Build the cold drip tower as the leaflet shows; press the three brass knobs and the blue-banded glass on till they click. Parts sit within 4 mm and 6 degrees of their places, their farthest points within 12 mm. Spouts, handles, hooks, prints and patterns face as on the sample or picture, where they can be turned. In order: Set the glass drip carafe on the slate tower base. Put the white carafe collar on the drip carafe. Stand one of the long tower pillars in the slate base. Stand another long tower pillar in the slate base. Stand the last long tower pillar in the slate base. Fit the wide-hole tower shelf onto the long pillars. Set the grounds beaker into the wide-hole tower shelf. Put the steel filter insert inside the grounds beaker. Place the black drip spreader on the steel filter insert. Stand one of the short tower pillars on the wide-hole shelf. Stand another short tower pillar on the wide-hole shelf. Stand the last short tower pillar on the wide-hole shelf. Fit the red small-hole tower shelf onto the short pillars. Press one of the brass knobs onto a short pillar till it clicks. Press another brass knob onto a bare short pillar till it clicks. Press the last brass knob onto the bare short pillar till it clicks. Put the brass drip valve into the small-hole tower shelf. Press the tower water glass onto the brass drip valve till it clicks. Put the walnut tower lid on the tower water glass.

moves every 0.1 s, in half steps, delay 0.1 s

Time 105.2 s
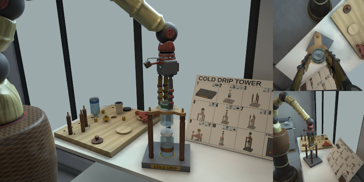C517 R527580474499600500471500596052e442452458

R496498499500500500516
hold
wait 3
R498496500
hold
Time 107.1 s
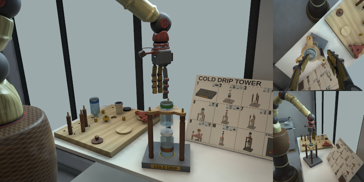C517 R520571490500600500471500596073e434446464

R455508590
R455510590
R452514592
R452516592
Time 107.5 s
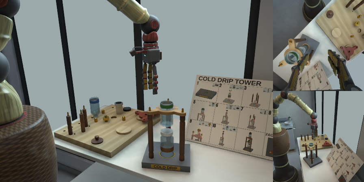C517 R512574508500600499471501596074e431447473

R453518590
R455520588
R455522588
R455524588
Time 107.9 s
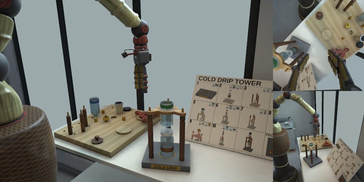C517 R502579528500600499471501596074e429450483

R455524588
R455526586
R457526587
R455530586
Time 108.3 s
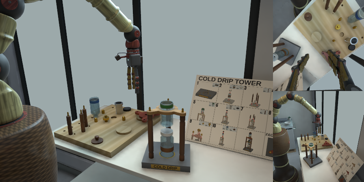C517 R492586550500600499471501596074e427455494

R458530585
R458532583
R458534583
R458536583
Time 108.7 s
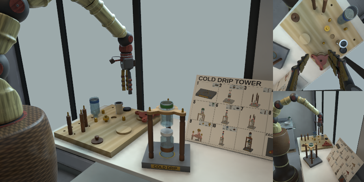C517 R482594570500600499471501596074e425462507

R458536583
R459538579
R462542575
R466542566
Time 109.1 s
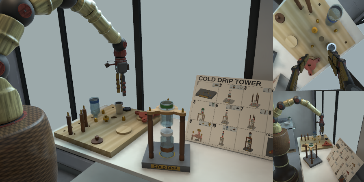C517 R475602586500600499471501596074e423473519

R471540555
R479534538
R487526522
R494516509
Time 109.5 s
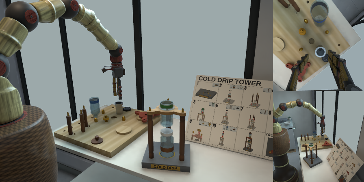C517 R469611598500600499471501596074e422481526

R498508501
hold
R500498498
hold
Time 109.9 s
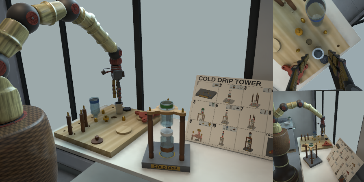C517 R469613599500600500471500596074e422482526

hold
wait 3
R501496494
R502496492
hold
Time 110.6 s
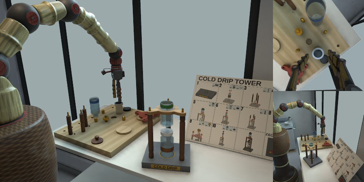C517 R469613599500600500471500596074e422482526

hold
R499504496
R499512496502500499500
R501524496
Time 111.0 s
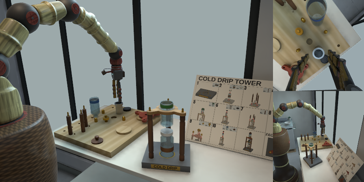C517 R469614598500600500471500596074e423483526

R501528496500500498471
R499526496
R499516498
hold
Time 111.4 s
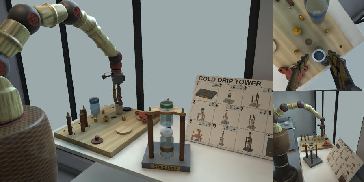C517 R469621598501600500471500596074e423486527

hold
R500494498
R500496498500500500481
hold
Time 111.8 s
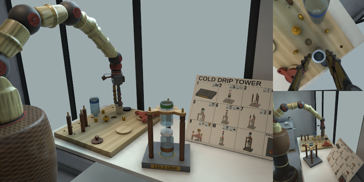C517 R469621598501600500471500596052e423487528

hold
hold
hold
hold
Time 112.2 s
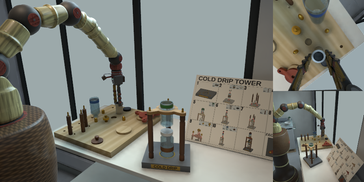C517 R469621598501600500471500596051e423487528

R499494496
R499490496
R501478496
R501466496
R503448488
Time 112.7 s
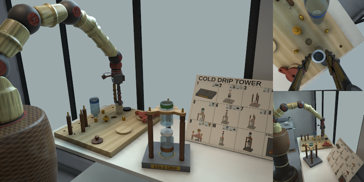C517 R469617598501600500471500596051e423484527

R507436479
R514426464
R522424450
R529424437
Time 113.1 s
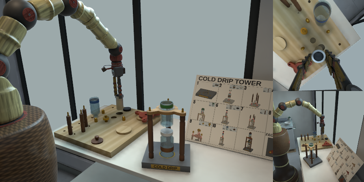C517 R472603591501600501471500596051e422472519

R531426427500500502500
R535432420
R538436414
R539440412
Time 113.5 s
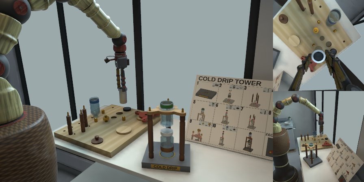C517 R480588575500600501471499596051e423460506

R541442411
R542446409
R542448409
R542450409
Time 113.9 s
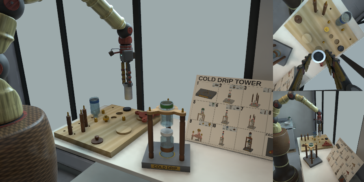C517 R489577555500600501471499596051e423451494

R542452407
R544454406
R544454406
R544456406
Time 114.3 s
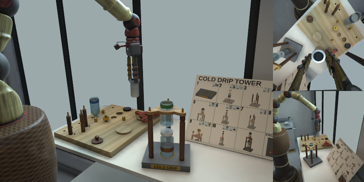C517 R498567535500600501471499596051e423444482

R544460406
R544460406
R544462406
R544464406
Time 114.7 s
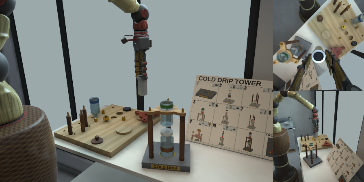C517 R508559515500600501471499596051e424441472

R547464404
R545466404
R544470406
R544476407
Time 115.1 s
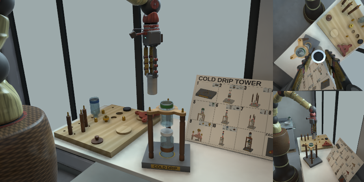C517 R518552494500600501471499596051e426440463

R543480413
R536488426
R526498440
R516504458
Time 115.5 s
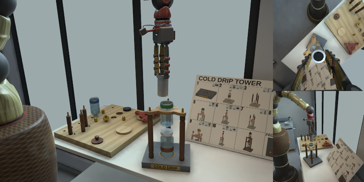C517 R526550477500600501471499596051e431441457

R508504475
R502504490
R499502498
R496500499498500500500
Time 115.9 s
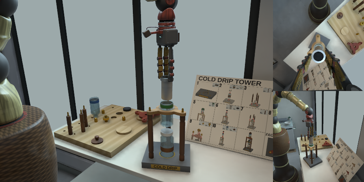C517 R528552474500600501471499596051e432442456

hold
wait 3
R495496503
R493496504
hold
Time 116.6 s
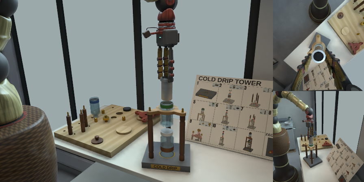C517 R528552474500600500471500596051e432442456

R496496501
hold
hold
R498502500
R498510500
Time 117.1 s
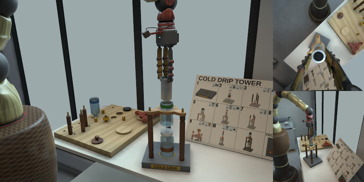C517 R528552474500600500471500596051e432442456

R496514499
R496514499
R496512499
R496514499
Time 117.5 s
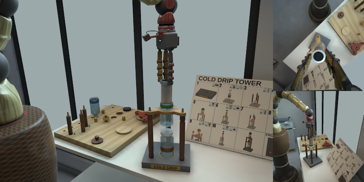C517 R528556474500600500471500596051e433443456

R496520501
R498530501
R498542500
R498550500
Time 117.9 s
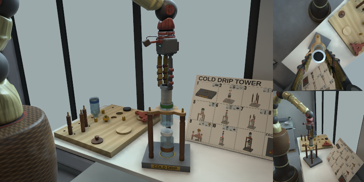C517 R528562474500600500471500596051e436446457

R496550499
R496544501500500498500
R496530501
R496518501
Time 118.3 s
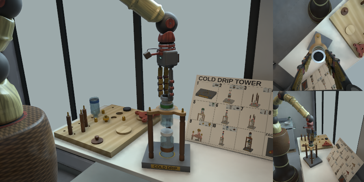C517 R528574474500600500471500596051e439449458

R496506499
hold
hold
hold
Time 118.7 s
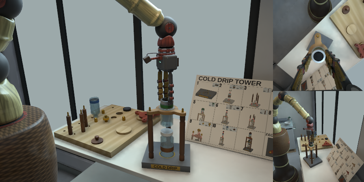C517 R528575474501600500471500596051e440450458

R496498501500500500516
hold
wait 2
R498496500
hold
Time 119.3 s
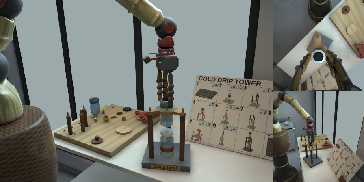C517 R528576474500600500471500596067e440450458

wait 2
R496494499
R496492499
R496486501
R495478505
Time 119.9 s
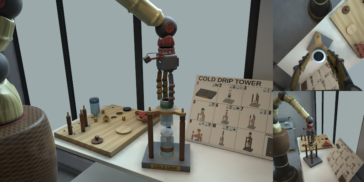C517 R528575474500600500471500596068e439449458

R493472515500500500507
R488468526
R484472543
R477482563
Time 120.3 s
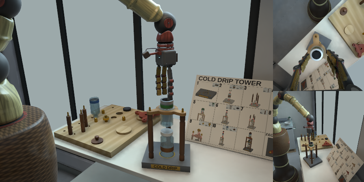C517 R526570478501600500471500596068e436447460

R470494577
R468502587
R466510593
R464516594
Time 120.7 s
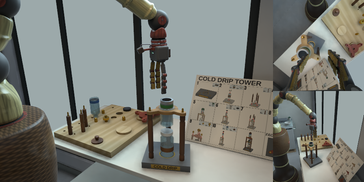C517 R521569496500600500471501596075e434447468

R464520594
R464522594
R466526593
R466528593
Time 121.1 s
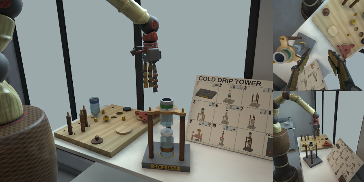C517 R513576519500600499471501596075e433450478

R464530592
R465530590
R465534588
R467534589
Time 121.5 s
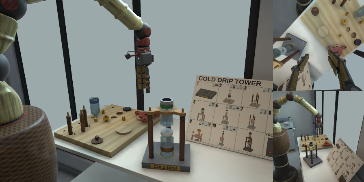C517 R507582537500600499471501596075e433456489

R467536589
R468536587
R468538587
R468540585
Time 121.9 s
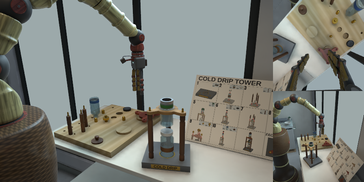C517 R500591558500600499471501596075e433464502

R468540585
R468540585
R469542583
R469544583
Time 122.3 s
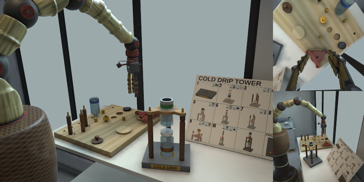C517 R493601577500600499471501596075e432475514

R469546581
R471546582
R472550578
R473552572
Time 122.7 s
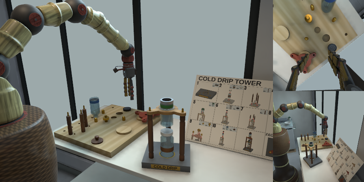C517 R486612596500600499471501596075e431490526

R475550562
R481546549
R488540532
R492530517
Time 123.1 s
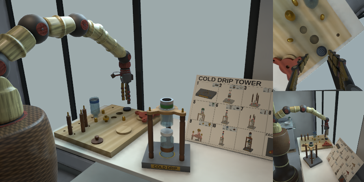C517 R481624610500600499471501596075e429504533

R497518505
R500508500
R500500498502500500500
R499498496
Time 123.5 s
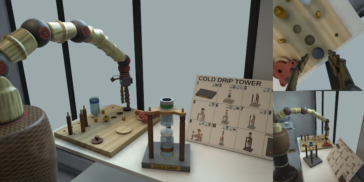C517 R481628612500600500471500596075e429507534

hold
hold
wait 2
R501496496
R501496494
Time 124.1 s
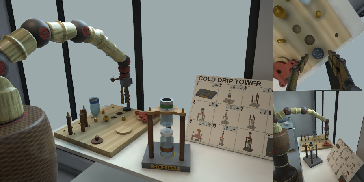C517 R481628612500600500471500596075e429507534

R502494492
R501494494
hold
hold
